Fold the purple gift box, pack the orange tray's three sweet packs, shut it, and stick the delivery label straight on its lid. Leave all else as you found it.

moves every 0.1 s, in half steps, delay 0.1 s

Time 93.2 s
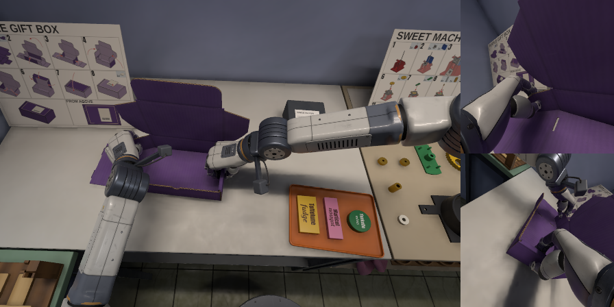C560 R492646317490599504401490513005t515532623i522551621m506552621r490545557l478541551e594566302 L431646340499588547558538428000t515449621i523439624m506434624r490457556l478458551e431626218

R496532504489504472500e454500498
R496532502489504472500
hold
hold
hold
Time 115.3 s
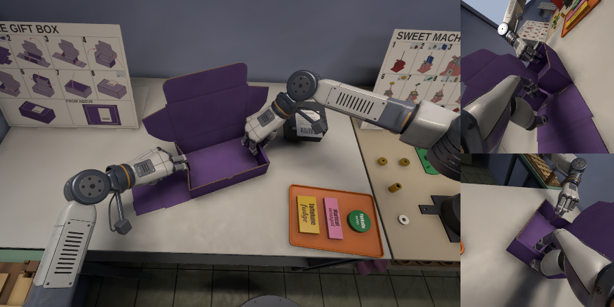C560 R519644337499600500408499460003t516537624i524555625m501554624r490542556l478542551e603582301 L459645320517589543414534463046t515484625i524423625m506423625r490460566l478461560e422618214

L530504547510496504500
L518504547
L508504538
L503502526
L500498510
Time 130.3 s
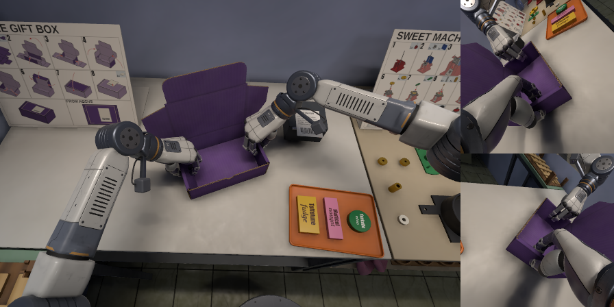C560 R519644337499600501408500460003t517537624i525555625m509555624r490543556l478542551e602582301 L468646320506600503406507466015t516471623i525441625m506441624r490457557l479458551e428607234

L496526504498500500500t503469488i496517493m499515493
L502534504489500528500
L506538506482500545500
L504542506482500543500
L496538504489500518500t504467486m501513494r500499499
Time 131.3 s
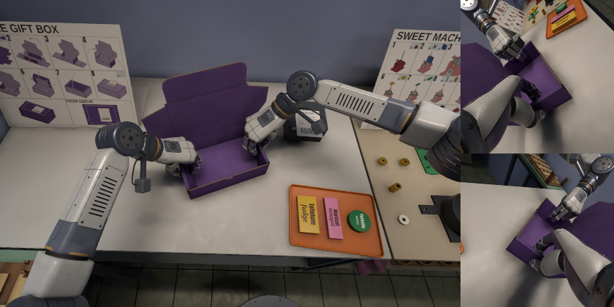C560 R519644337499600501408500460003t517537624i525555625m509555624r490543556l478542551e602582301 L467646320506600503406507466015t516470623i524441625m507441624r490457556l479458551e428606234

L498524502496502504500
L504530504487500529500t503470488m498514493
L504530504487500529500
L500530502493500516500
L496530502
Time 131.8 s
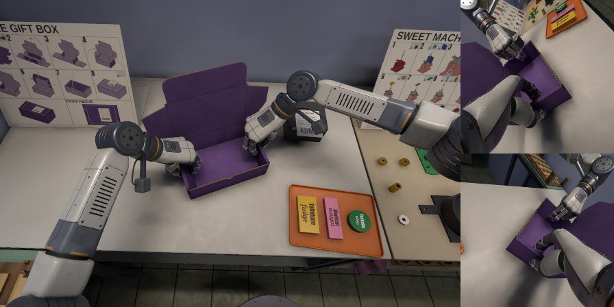C560 R519644337499600501408499460003t517537624i525555625m509555624r490543556l478542551e602582301 L468647320499600501406499466014t516471623i524442624m507442623r490456556l478458551e429604236

hold
hold
L496532506491500514500t502474491i497511496m498510497
L496534512487502525500t501479493i498509497m498507498
L496538512487502529500t501482495i498507498m499506499
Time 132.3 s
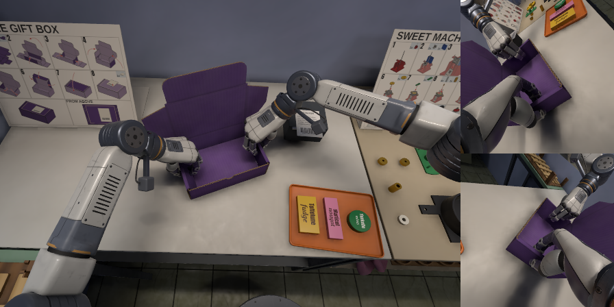C560 R519644337499600501408500460003t517537624i525555625m509555624r490543556l478542551e602582301 L468647320492600498406492466015t516472624i524443624m507442623r490456556l478458551e431602240

L494540510491500524500t500484495i499506498m499505498
L492540506493500516500t499485496i499505499m500504499
L490536504496500510500t499485496
Lt499486497i499504499m500504500
Lm500504500
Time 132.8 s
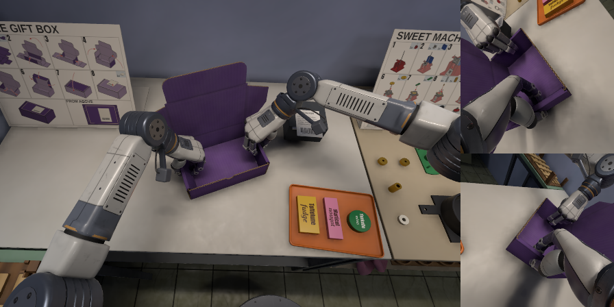C560 R519644337499600501408499460003t517537624i525555625m509555624r490543556l478542551e602582301 L468649321478597493408477467020t517475624i524442625m506440623r490456556l478458551e433601243

L488528501t499486497
Lt499487497i499504499
Lm499504499
L488524501t500478494i498509497m499508497r500501501
L488518501t501467488i498514495m499513494
L488512501t502464486i497516494m499515493
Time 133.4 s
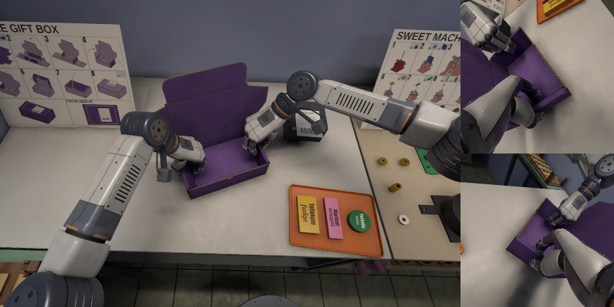C560 R519644337499600501408499460003t517537624i525555625m509555624r490543556l478542551e602582301 L468649321478597493408477467020t517475624i523441624m506440624r490457556l478458551e433601243

L490508502498500500500m499515493r500500499
L494500504502500492500t502469487i497516494m499513494
L494492504507498480500t502469487i499511496m500507498
L492488502509498470500
L490484502511498464500t503468486m500505498r500501499
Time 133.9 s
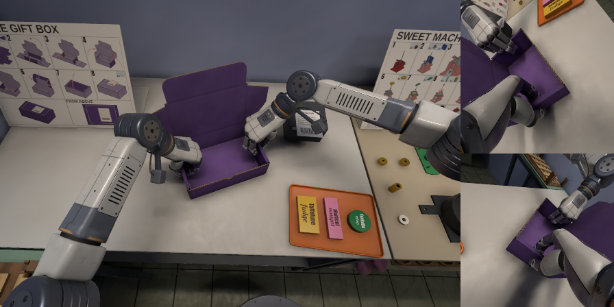C560 R519644337499600500408499460003t517537624i525555625m509555624r490543556l478542551e602582301 L467649320484598494407483468004t516469623i522450623m505450621r490455558l479458551e432601241

L486480503514498463500t503466484i498508496r500501499
L484478503514496461500i499506497m500502499r500501499
L484480503514494463500i499504498m500501500r500501499
L484482503511494468500m500499500r500502499e483512473
L486486503507492476500t503461482
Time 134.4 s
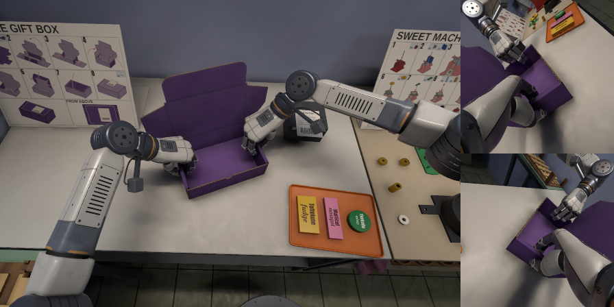C560 R518644337499600500409499460003t517538624i525556625m509555624r490543556l478542551e602582301 L467646320509599504405510470006t516473624i522452622m505452621r489451564l479458551e428606235

Lt504461482r500503497
hold
hold
L492500506496494504500
L496508506491494520500
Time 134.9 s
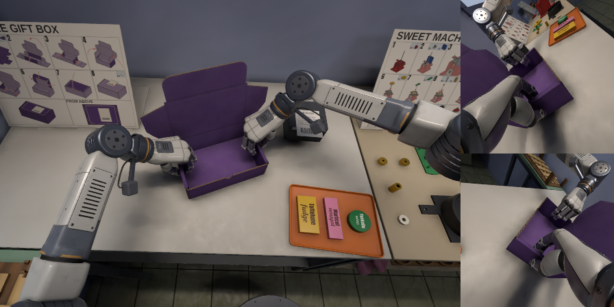C560 R518644337499600500409499460003t517538624i525556625m509555624r490543556l478542551e602582301 L467646320510599504405510469005t516471624i522452622m505451621r489450565l479458551e428606235

L498510508491494526500m500501500
L500510508491494522500i499506497
L502514506493496514500t504466484i499508496
L502518506494496510500m500503499
L502524504496496508500
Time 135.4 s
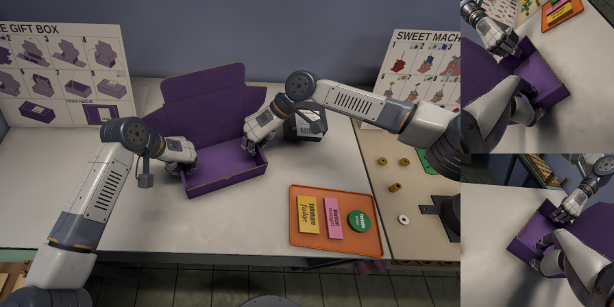C560 R518644337499600501408499460003t517538624i525556625m509555624r490543556l478542551e602582301 L466648320490599497406489467004t516468623i523450623m506449622r489452562l479458551e430602239

L502530504496498506500
hold
Lt503469486i497509496m499508496r500502499
hold
hold
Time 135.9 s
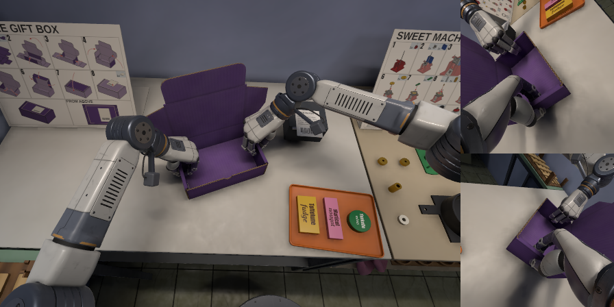C560 R518644337499600501408499460003t517538624i525556625m509555624r490543556l478542551e602582301 L466648320486599496407486467004t516468623i522450623m504450621r489453560l479458551e431602240

L500530504t502475490i499506497m501504498
L500534504t501479493i500504499m501502499
L500536504496498504500t501483494i500502499m501500500r501501499
L500536504494498508500t501485496i500501500m501498501
L502526504494498512500t501487497i500501500r500501499
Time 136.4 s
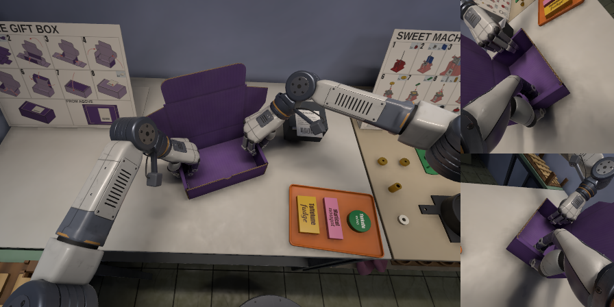C560 R518644337499600501408499460003t517538624i525556625m509555624r490543556l478542551e602582301 L466651321482598495407481467005t516469623i522449623m506449622r490454559l479458550e432602241

L504524502494500510500t500489497
L504516502496500506500t500490497r500501499
Lt501492498
Li499502499r500501499
Lt501492498r500501499
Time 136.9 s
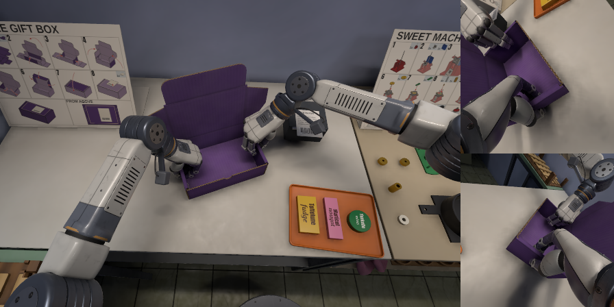C560 R518644337499600500409499460003t517538624i525556625m509555624r490543556l478542551e602582301 L466653321477597492409475467006t516469623i522448623m506447622r489456558l479458551e433601242

Lt501492498
Lr500501498
hold
R510522502t501518493i497491496m497492496 L502504504t501496499i500501500m499500500r500500499
R510516502t500499500i500499500m500499500 L502494502t500499500i500499500m500499500r500500501
R510506502t500498500i500502500m501502500 L502486502t500502500i500498500m500498500
R510496500t500496500i501503500m501504500e508486500 L500482502t500504500i500496500m501496500
R506478500t499490500i501510499m501510499r500499502l500499501 L498482502t500511500i501486501m501486501r500501501l500501501
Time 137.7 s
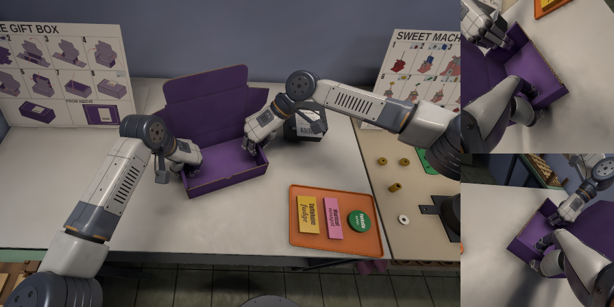C560 R519645337500600500409500459007t517536624i525558626m509557625r490543556l478542551e602582301 L466652321477597492409476468009t516470624i522446624m506446622r490455558l479458551e433601242

R502460500t499479500i499520499m501522499r500500504l501497503 L498480500t500513500i501482501m500483502r500503505l500500503
R504434498500502500500t499479500i499522498m498524499r500499504l500499504 L500468500t500507500i501485501m500485502l500502505
R512400497t499486500i498515499m498515500l501499503 L500446500m500492502r500504505l500501503
R543402486500508500500i499505500m496504501r500497504l501500506e560444491 L500428500i500497501r500502503l501503504e490464506
R582440465500518500500m498499501r500498504e607458476 L502422500t499499501i500498501r500500502l501501503e492460508
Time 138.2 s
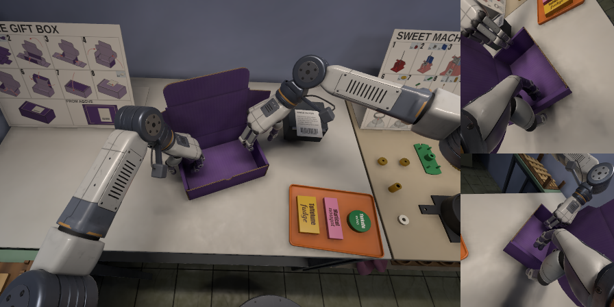C560 R521628337500600500408500461055t515513624i524583624m508583624r490542561l478540555e609572300 L466642321477597492409476467039t516481624i523428625m507427625r490460564l478460556e431596243

R609484438498524500500i500499501r500499504e642476458 L498420494506488496500m500499500r500500501
R608506414498526500500e644490444 L493422484516464493500r500500501
R596512398498526500500i500499500r500500502e637492432 L481426475522446489500l500500501
R583514389500524500500e625496423 L475428471527440485500l500500501
R581516387500524500500e616500415 L473426471527438485500
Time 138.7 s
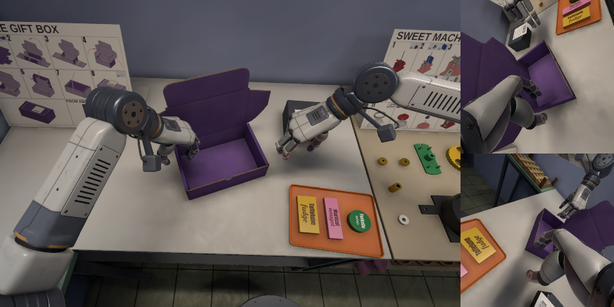C560 R546625318500600500402500481055t515512624i524582625m507582625r490540566l479539559e644568286 L464622318484599498419486443040t515481625i523426626m507426625r490460566l479461559e420591232

R583520385498524500500e604506408 L475426473527438487500
R581530389498524500500 L477428477527440487500
R574548395498526500500 L473430477529438487500
R555562420498522500500 L467432477529438485500
R528568457498516500500 L463432478527438485500
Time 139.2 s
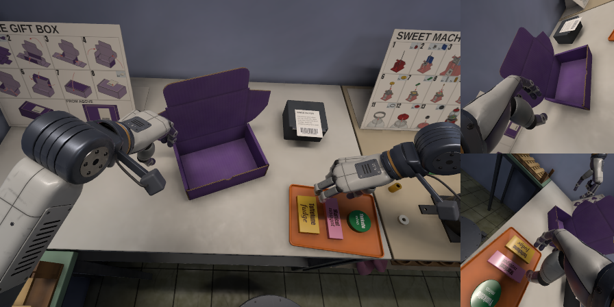C560 R564631293500600501400500501054t515512624i524581625m507582625r490540566l479539559e664571266 L458605313491598515456509411040t515480625i523426626m507426625r490460566l479461559e411589219

R508556488498510500500 L463434480527440487500
R500530500 L463434482527440487500
L467442483527438487500
R500500500 L475452485529438487500
L484470489522452489500
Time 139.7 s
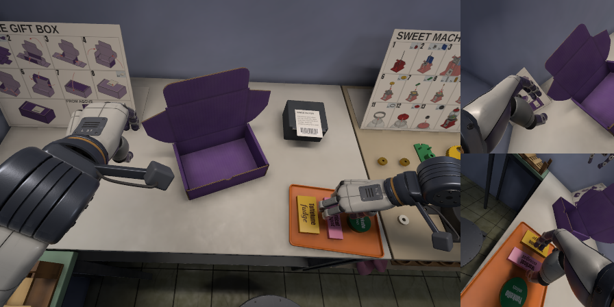C560 R568642287500600499400500509054t515512624i524581625m507582625r490540566l479539559e667573261 L449588308490594533509534406040t515480625i523426626m507426625r490460566l479461559e408586211

L494488496510474494500
hold
L500502502
hold
R500504498
